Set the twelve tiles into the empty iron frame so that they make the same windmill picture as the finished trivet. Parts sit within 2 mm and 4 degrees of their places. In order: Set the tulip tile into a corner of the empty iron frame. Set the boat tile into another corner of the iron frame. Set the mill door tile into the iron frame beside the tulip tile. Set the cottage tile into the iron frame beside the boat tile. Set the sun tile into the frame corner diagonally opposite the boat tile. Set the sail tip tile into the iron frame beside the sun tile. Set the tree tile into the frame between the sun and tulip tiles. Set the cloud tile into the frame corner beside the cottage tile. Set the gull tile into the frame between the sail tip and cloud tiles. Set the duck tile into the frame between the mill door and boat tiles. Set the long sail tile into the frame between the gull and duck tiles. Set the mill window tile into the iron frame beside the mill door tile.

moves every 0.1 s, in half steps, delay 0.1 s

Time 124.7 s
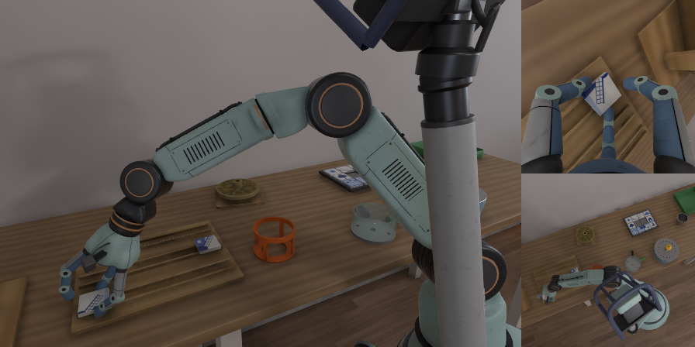C522 R419606368451584479426473562055t500464647i528516647m468520647e531524386

Rt500509497i491495496m513490495
Rt500510497
Rt500514497i491495497m513489496
Rm511487496
Rm510485496
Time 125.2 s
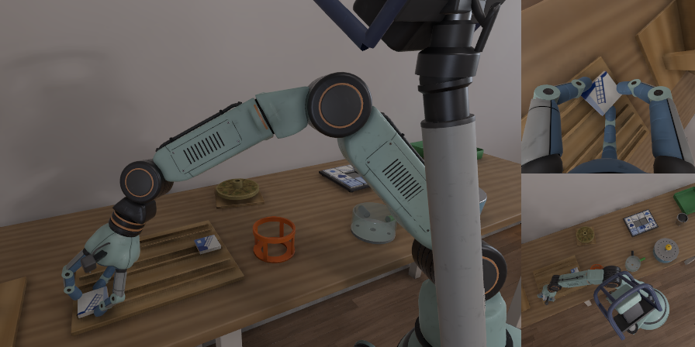C522 R419606368451584479426473562044t500465646i518510642m473522646e531524386

hold
R502498500
R502484502m510483495
R508466507500502500500
R528454526500508500500
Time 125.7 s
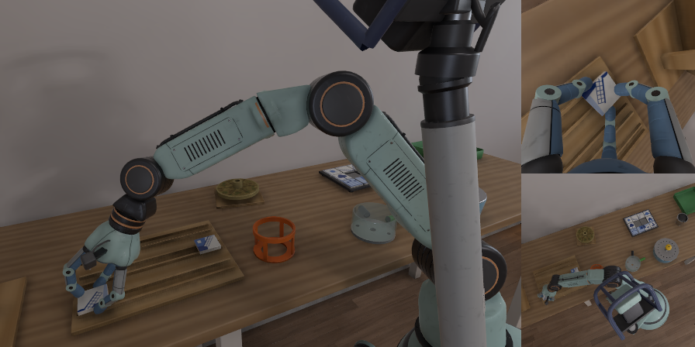C522 R420603368450584479427473562043t500465647i516509642m472521646e533522386

R553450550500514498500
R576454571500518496500
R591464584502522494500
R597474588502524494500m509483495
R597480588500526494500
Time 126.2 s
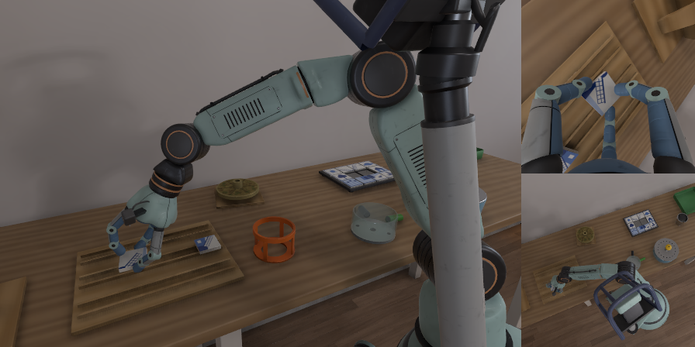C522 R440592387450586488438474574043t500465647i516509642m471520646e553511390

R596484590500526494500
R598484591502526494500
R598486591502526494500
R598488593500526494500
R598490593500526494500
